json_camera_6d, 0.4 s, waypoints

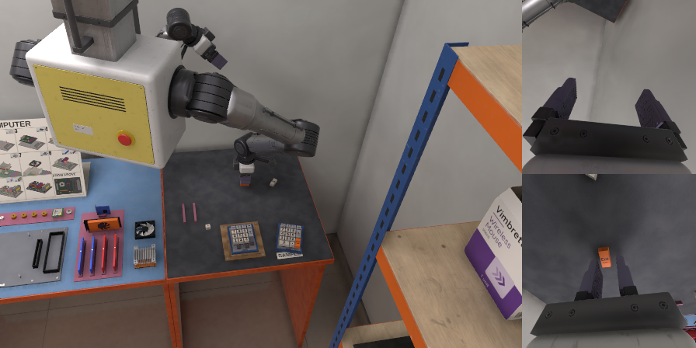R -63 16 1776, -7 71 70, 13 70 -70, 25. L -152 -394 1507, 56 36 75, -43 -65 63, 94. Base. Camera 1298, 7 -71 -70
{"right": {"position": [-0.063, 0.016, 1.776], "rotation": [0.990, -0.038, 0.138, 0.125, 0.698, -0.705], "gripper": 0.025}, "left": {"position": [-0.152, -0.394, 1.507], "rotation": [-0.707, 0.675, 0.212, -0.429, -0.646, 0.631], "gripper": 0.094}, "base": [0.000, 0.000, 0.000]}

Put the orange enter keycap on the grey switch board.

{"right": {"position": [-0.063, 0.015, 1.785], "rotation": [0.995, -0.012, 0.104, 0.082, 0.699, -0.710], "gripper": 0.025}, "left": {"position": [-0.152, -0.394, 1.507], "rotation": [-0.707, 0.675, 0.211, -0.428, -0.646, 0.632], "gripper": 0.094}, "base": [0.000, 0.000, 0.000]}
